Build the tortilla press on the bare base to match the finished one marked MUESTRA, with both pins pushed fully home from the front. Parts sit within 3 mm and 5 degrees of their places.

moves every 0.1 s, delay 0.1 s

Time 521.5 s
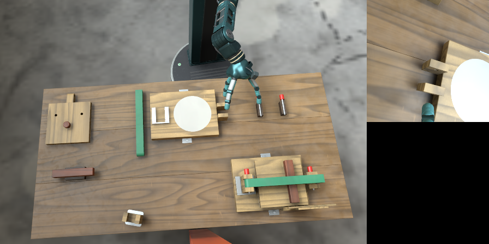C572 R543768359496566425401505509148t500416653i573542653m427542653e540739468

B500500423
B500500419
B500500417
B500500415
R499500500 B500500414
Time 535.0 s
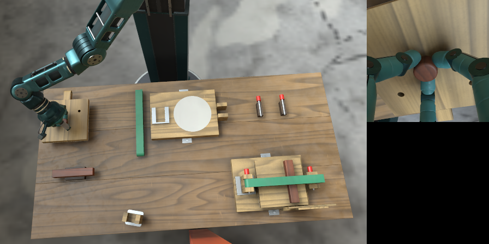C572 R375781338499600500421500562020t500482651i513507651m481511652e419716381

R512492470500466505500m540475466
R512498469499464506500m540475466
R513499470499463506500m540475466
R514499472499463505500m540475465
R515498474499463505500m540475465
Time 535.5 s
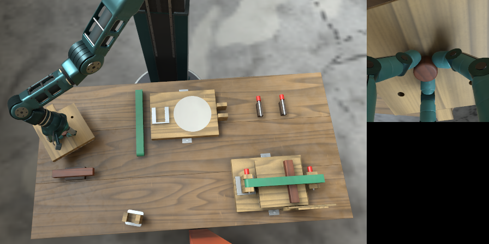C572 R381778323490599494401491504020t500482651i513507651m481511652e419708368

R516498475499463505500m540475465
R516497476499463505500m540475465
R517497478499463505500t499533479m540475465
R518498480500463505500t499533479i464481468m540475465
R519498482501463505500t499533479i464481468m540474465
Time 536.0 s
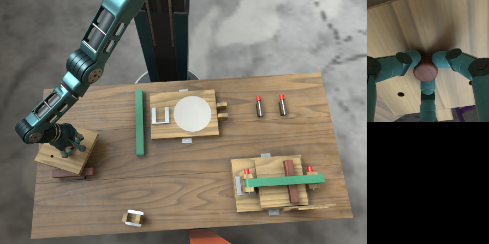C572 R390778310489598485421482441020t500482652i513507651m481511652e424702357

R520497483501463504500t499533479i464481468m540474465
R521497485502463504500t499533479i464481468m540474465
R522497486503463504500t499533479i464481468m540474465
R524497488504463504500t499533479i464481468m540474465
R526497490504463504500t499533479i464481469m540474465
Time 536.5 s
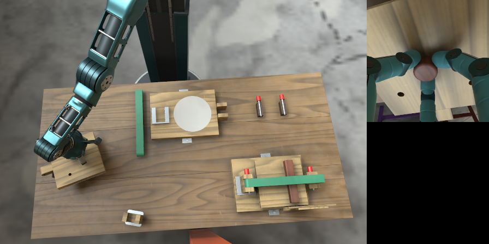C572 R401778302494598483477482404020t500482652i513507651m481511652e434702350

R527497491505463504500t499533479i464481469m540474465
R530497493505463503500t499533478i465481468m540474464
R532497495505463503500t499533478i465481468m540474464
R536498500506464503500t499533478i465481468m540474464
R539498503506464503500t499533479i465481469m540474464
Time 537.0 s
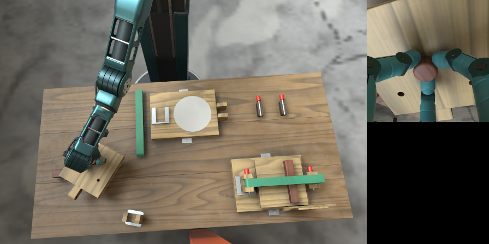C572 R416777299498599489543491410020t500482651i513507651m481511652e449711352

R544498507506463503500t499533479i465481469m540474464
R549499512505463502500t499533479i465481470m540473464
R554499519505464502500t499533478i465481469m540473463
R556499524504465502500t499533478i465481469m540473463
R557498529503466501500t499533478i465482469m540473463
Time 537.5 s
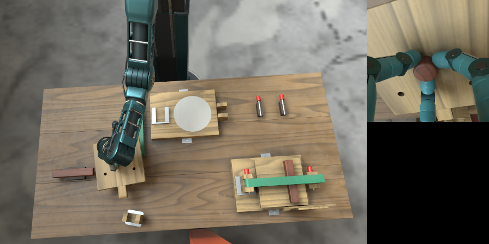C572 R441777306497600499590502456020t500482651i513507651m481511652e466726366

R556498533502468501500t499533479i465482470m540473464
R555498536500470501500t499533479i465482470m540473463
R553498538499471501500t499533479i465482470m540473463
R551498540498471500500t499533479i465482470m540473463
R550498541498471499500t499533478i465482470m540473462
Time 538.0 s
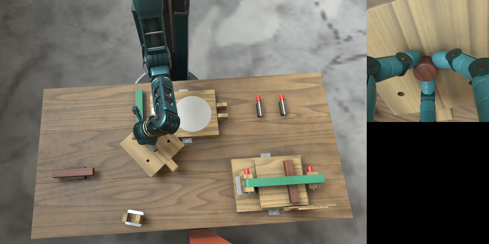C572 R470777324494600498599506511020t500482651i513507651m481511652e475737392

R548498543497470498500t499533479i465482471m540473463
R547498544496469498500t499533479i465482471m540473463
R545499545495469497500t499533479i465482471m540473463
R542499542495471496500t499533479i466482471m540473463
R532499532497477496500t499533479i466482471m540473463
